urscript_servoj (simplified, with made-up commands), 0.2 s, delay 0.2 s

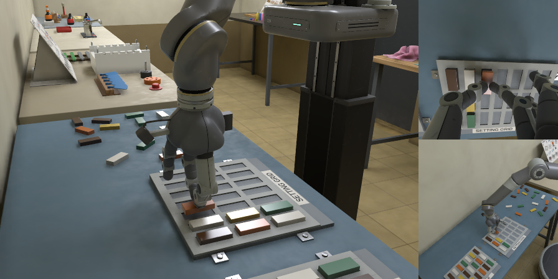R joints -33 67 3 66 -23 61 120, 608 375 53, -5 -8 -100, -12 -99 8, 1, tips 0 -13 176, 30 94 176, 0 12 178, -30 95 176. Torso joints 916. Base. Camera 900 965 419, -44 -82 -37, -88 47 0
servoj([-0.5812, 1.1692, 0.0595, 1.1489, -0.4023, 1.0649, 2.0905])
rq_move(253)
set_thumb([0.000, -0.013, 0.176])
set_index([0.030, 0.094, 0.176])
set_middle([0.000, 0.012, 0.178])
set_ring([-0.030, 0.095, 0.176])
set_torso([0.916])
set_base([0.000, 0.000, 0.0000])

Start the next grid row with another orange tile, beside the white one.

servoj([-0.5814, 1.1902, 0.0595, 1.1333, -0.3976, 1.0534, 2.0924])
rq_move(255)
set_thumb([0.000, -0.006, 0.173])
set_middle([0.000, -0.001, 0.173])
set_base([0.000, 0.000, -0.0005])
